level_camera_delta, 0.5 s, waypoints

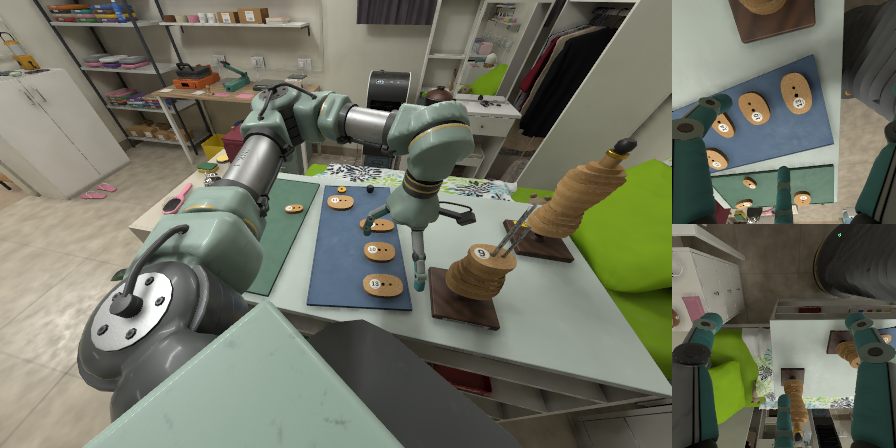R 569 111 -11, 0 100 0, -73 0 68, 142, tips 0 -82 147, 71 41 147, -71 41 147. L 136 374 317, -2 100 5, 10 5 -99, 142, tips 0 112 126, 62 -36 146, -62 -36 146. Base. Head 43 45. Camera 542, 0 71 71, 100 0 0

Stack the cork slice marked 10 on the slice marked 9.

R500500500 L497603562497486497500t500500500i500500500m499500500 B500500500
